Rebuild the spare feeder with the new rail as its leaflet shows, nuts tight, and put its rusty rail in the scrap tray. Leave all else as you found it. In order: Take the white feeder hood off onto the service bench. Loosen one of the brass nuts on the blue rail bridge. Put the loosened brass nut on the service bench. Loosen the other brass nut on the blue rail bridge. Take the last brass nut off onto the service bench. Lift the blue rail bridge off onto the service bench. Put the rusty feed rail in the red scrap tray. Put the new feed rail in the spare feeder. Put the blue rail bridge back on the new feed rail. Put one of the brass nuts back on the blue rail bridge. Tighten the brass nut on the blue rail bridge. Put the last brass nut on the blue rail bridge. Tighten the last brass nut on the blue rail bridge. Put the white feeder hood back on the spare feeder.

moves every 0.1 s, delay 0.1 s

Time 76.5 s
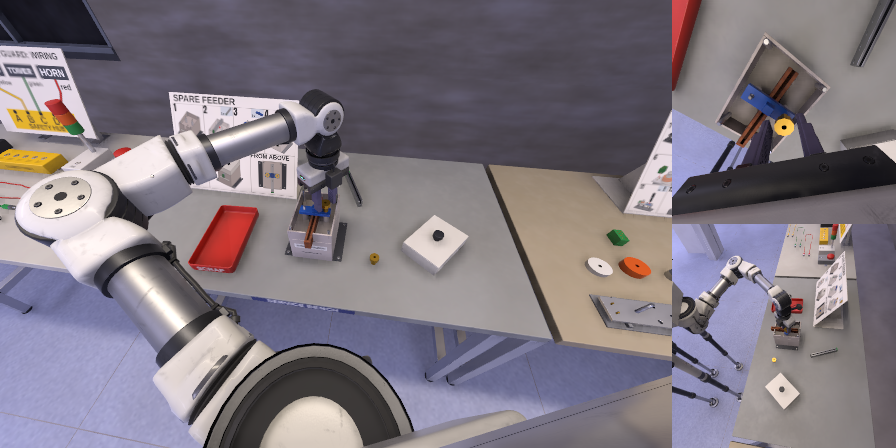C548 R492612362499600500582500557034e425557302

R500500500500556500500
R500500500500557500500
R500500500500557501500
R501500500500557501500
R501500500500557500500
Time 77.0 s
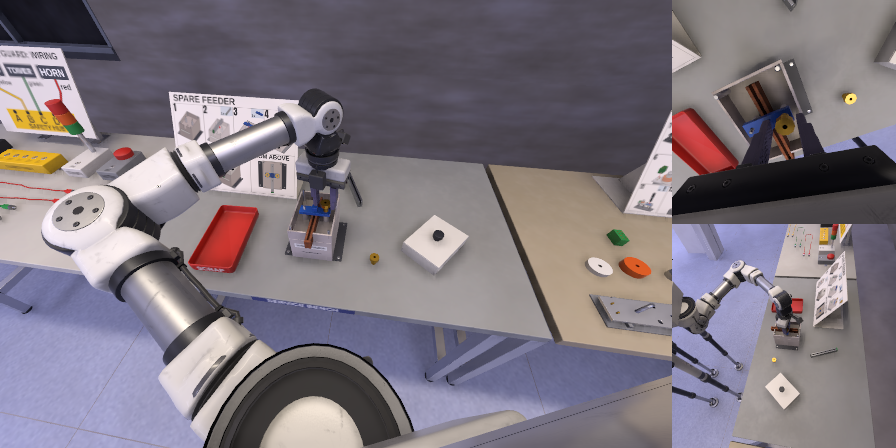C548 R492612362500600500591500458034e425564303

R500500500500557500500
R499501500500557500500
R500500500500557500500e499501499
R500500500500557500500e499495498
R500500500500557500500
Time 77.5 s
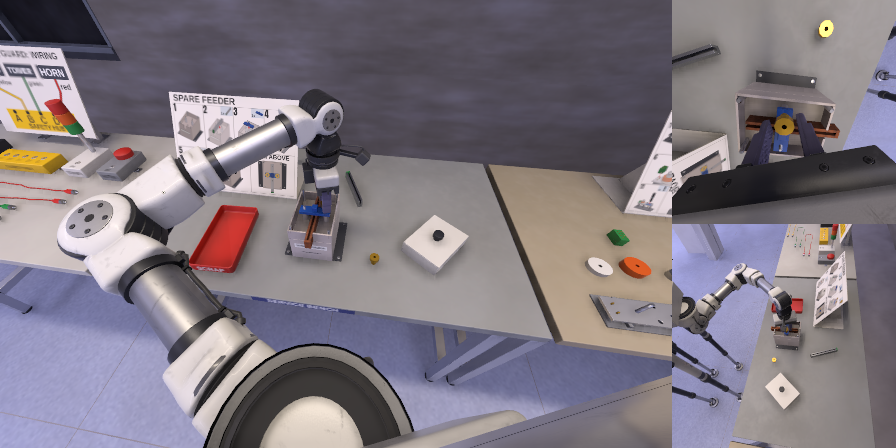C548 R493612362500600500509500400034e425567304

R500500500500557500500
R500500500500557500500
R500500500501556501500e500496499
R500500500501556501500e500490498
R500500500500557501500
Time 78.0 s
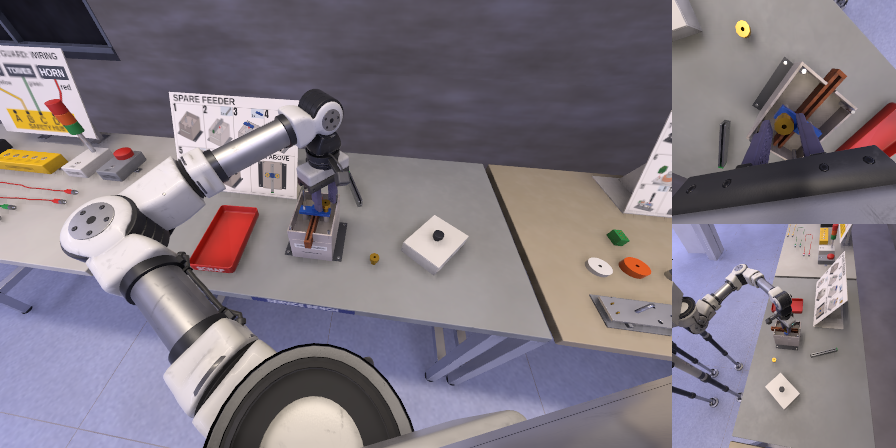C548 R493612362500600500418500442034e425567304

R500500500500557500500
R500500500500557500500
R499500500500553501486
R500500500500534501500
R500500500500513500500
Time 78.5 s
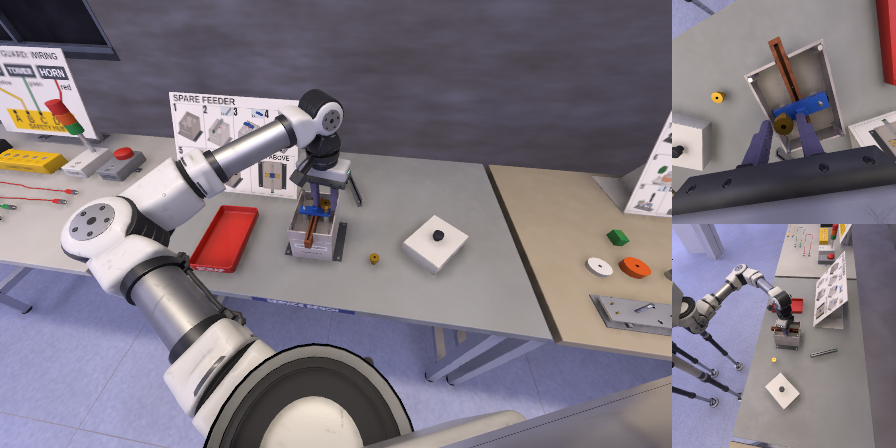C548 R492612362500600500408500540034e425569304

R500500500
hold
hold
R500500500500500500493
R499500500500500500504
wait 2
R499500500500477500500
R500500500500453500500
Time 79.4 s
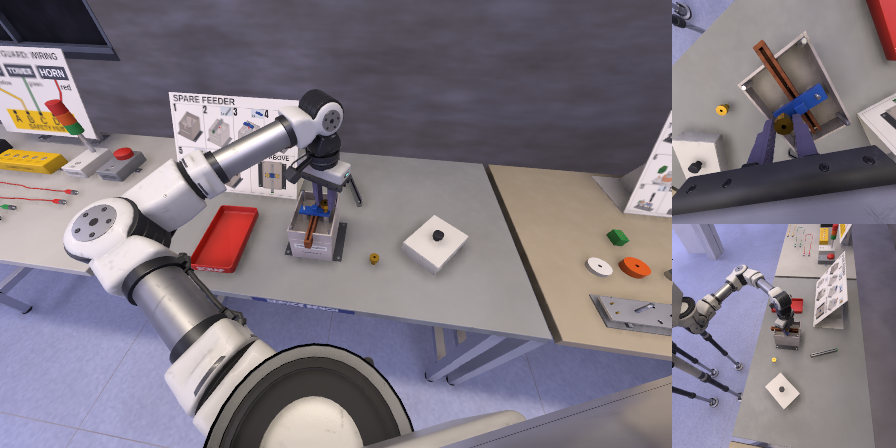C548 R493612362500600500414500550025e425570304

R500500500500443500500
R499500500500443499500
R499500500500443499500
R500500500500443499500
R500500500500443499500
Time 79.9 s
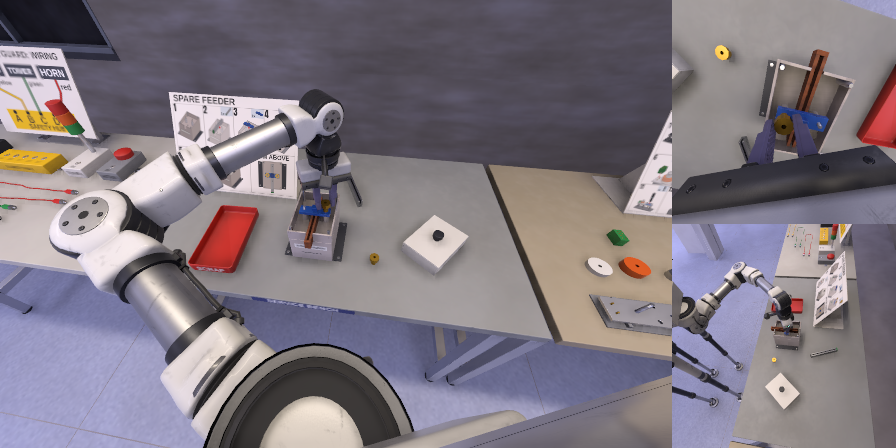C548 R492612362500600500409500459025e425565303

R500500500500443499500
R500500500500443499500
R500500500500443500500
R500500500500443500500
R500500500500443500500
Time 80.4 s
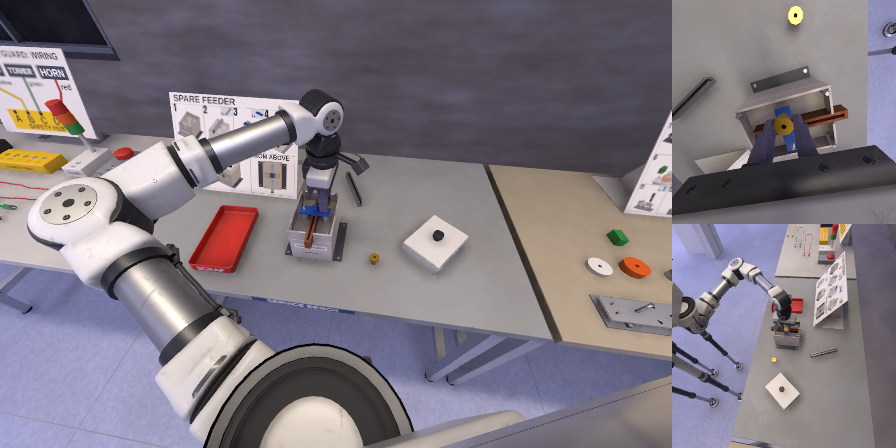C548 R493612362500600500491500400025e425559302

R500500500500443499500
R500500501500443499500
R500500501500443500500
R500500501500443500500e503488498
R500500501500443500500
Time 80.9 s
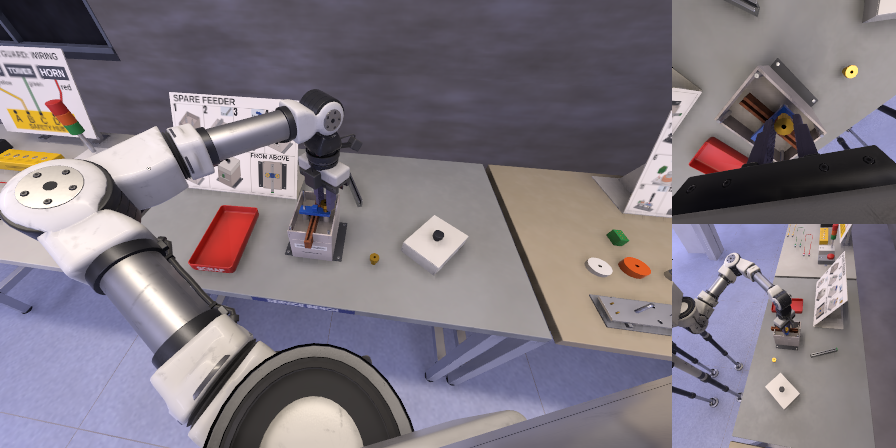C548 R492612362500600500582500442025e427551300

R500500501500443499500e500501500
R500500501500443499500
R500500501500443500500e501498500
R500500501500443500500e499504501
R500500501500443500500
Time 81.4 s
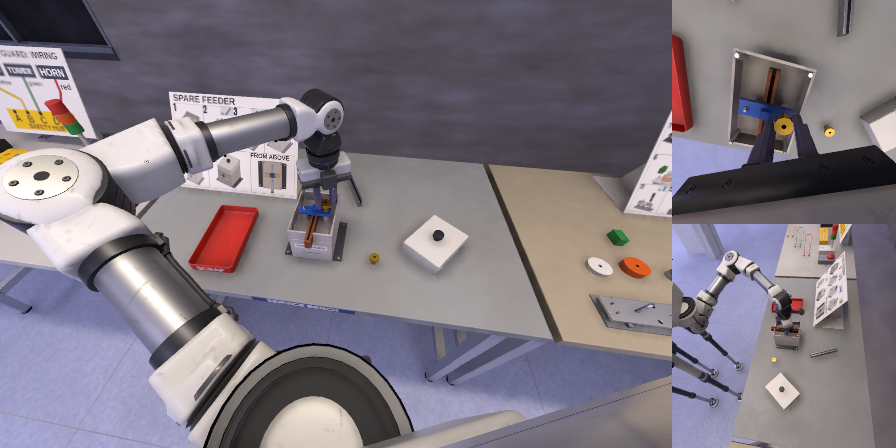C548 R492612362500600500591500542025e427548300

R500500501500443500500e500500500
R500500501501443500500e499503500
R500500501500443500500
R500500501500447500510
R500500501500467500509
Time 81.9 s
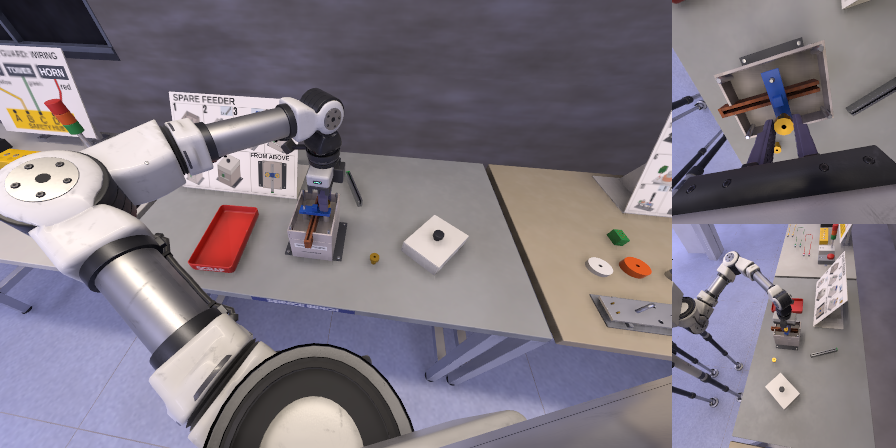C548 R493612362500600500509500600025e428548300

R500500500500488500500
hold
hold
R500500500500500500500
R500500500500504500500
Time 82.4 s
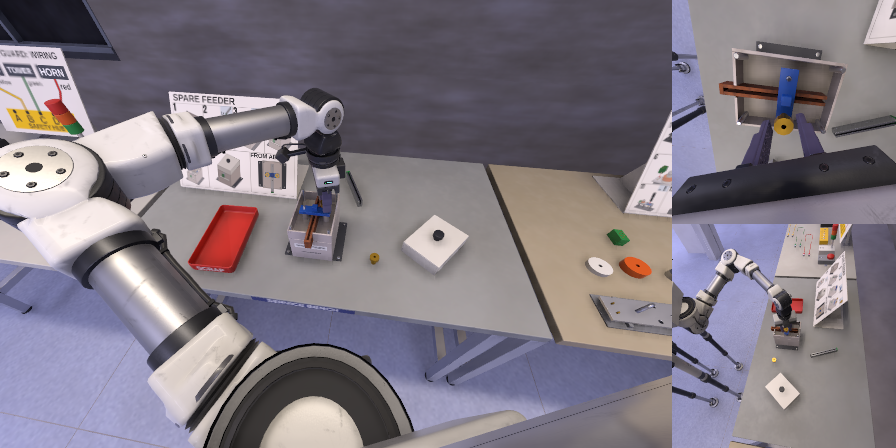C548 R493612362500600500480500598034e428545299

R500500500500523500500e497509502
R500500500500544500500
R499500500501555501500
R500500500501557500500
R500500500500557500500
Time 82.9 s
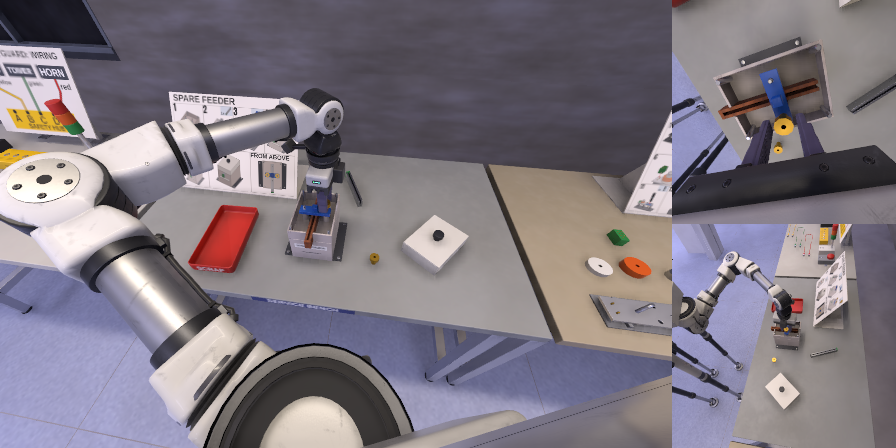C548 R493612362500600500533500595034e427550300

R500500501500557501500
R500501500500557501500e497518504
R500500500500557500500
R500500500500556500500
R500500500500556501500
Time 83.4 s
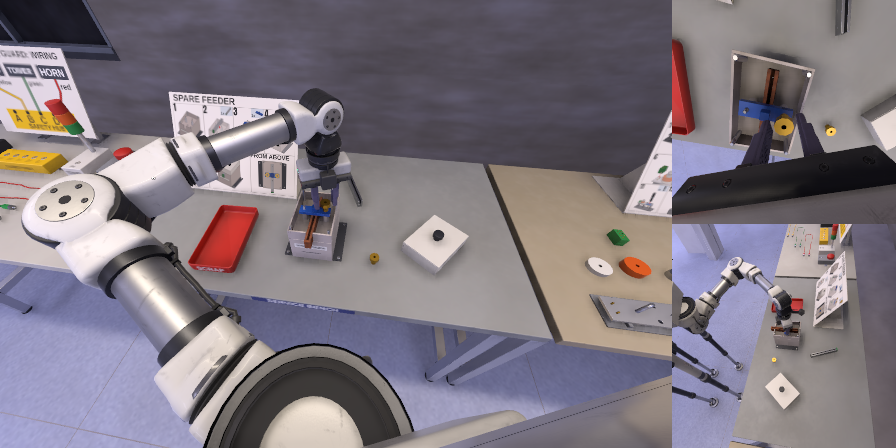C548 R492612362500600500598500519034e425559302

R500500500500557501500
R500500500500557500500
R500500500500557500500
R500500500500557500500
R500500500500557500500
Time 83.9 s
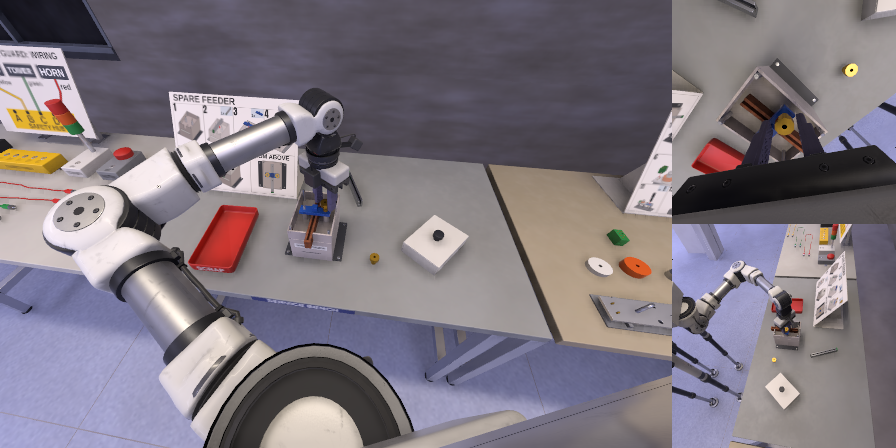C548 R492612362500600500566500425034e425564303

R500501500500557500500
R500500500500557501500
R500500500500557501500e500494499
R500500500500557500500
R500500500500556500500
